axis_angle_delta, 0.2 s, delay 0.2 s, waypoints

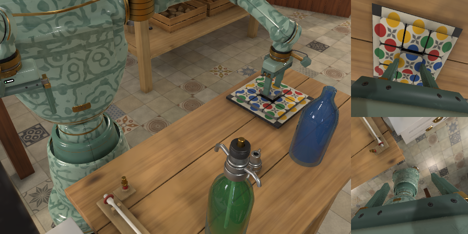R 385 -145 1006, 0 0 -100, 0 -100 0, 110. L 352 619 813, 0 -1 -100, 27 -96 0, 55. Base. Camera 1016 -83 1465, -68 33 -65, 45 89 -1

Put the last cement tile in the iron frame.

right position: 0.0 0.0 0.0
left position: 0.2 -0.2 -0.7; rotation: 0.67 0.74 0.00 0.5; gripper: 4.5
base: 0.0 0.0 0.0
